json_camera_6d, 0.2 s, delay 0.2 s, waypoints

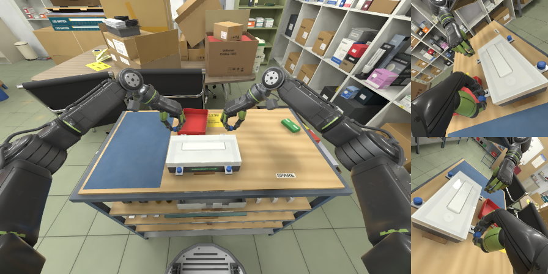R 107 -40 586, 0 69 72, -99 -8 8, 9, tips 15 36 125, 24 60 125, 6 60 126, -10 43 56, -22 42 51. L -123 -37 581, 0 69 72, -99 12 -11, 10, tips 16 -33 124, 23 -58 125, 6 -58 126, -10 -41 57, -22 -41 52. Base. Head 0 46. Camera 498, 0 -69 -72
{"right": {"position": [0.107, -0.040, 0.586], "rotation": [-0.111, 0.717, -0.688, -0.994, -0.081, 0.076], "gripper": 0.009, "thumb": [0.015, 0.036, 0.125], "index": [0.024, 0.060, 0.125], "middle": [0.006, 0.060, 0.126], "ring": [-0.010, 0.043, 0.056], "little": [-0.022, 0.042, 0.051]}, "left": {"position": [-0.123, -0.037, 0.581], "rotation": [0.167, 0.709, -0.686, -0.986, 0.122, -0.113], "gripper": 0.010, "thumb": [0.016, -0.033, 0.124], "index": [0.023, -0.058, 0.125], "middle": [0.006, -0.058, 0.126], "ring": [-0.010, -0.041, 0.057], "little": [-0.022, -0.041, 0.052]}, "base": [0.000, 0.000, 0.000], "head": [-0.002, 0.803]}

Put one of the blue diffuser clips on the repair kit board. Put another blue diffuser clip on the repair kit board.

{"right": {"position": [0.181, -0.003, 0.556], "rotation": [-0.110, 0.716, -0.689, -0.994, -0.080, 0.075], "gripper": 0.000, "thumb": [0.016, 0.046, 0.121], "index": [0.023, 0.055, 0.125], "middle": [0.006, 0.054, 0.123], "ring": [-0.010, 0.044, 0.056], "little": [-0.022, 0.042, 0.051]}, "left": {"position": [-0.194, 0.003, 0.549], "rotation": [0.158, 0.710, -0.687, -0.987, 0.124, -0.099], "gripper": 0.000, "thumb": [0.016, -0.041, 0.121], "index": [0.023, -0.054, 0.124], "middle": [0.006, -0.054, 0.123], "ring": [-0.010, -0.042, 0.057], "little": [-0.022, -0.042, 0.051]}, "base": [0.000, 0.000, 0.000], "head": [-0.002, 0.803]}
